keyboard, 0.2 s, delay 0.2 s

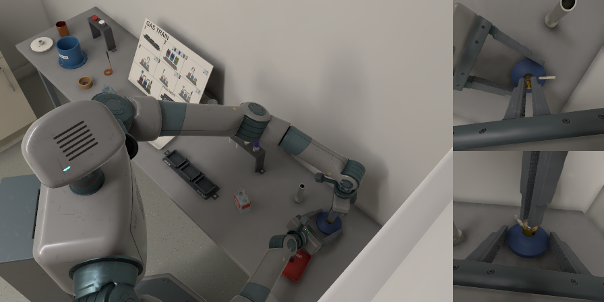R 382 1341 674, 73 42 54, 59 0 -80, 89. L 383 1292 677, 0 100 0, 23 0 97, 12. Base. Camera 2207, 1 81 59, 100 -1 0

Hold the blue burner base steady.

R> x10 L> d1 e24 x12
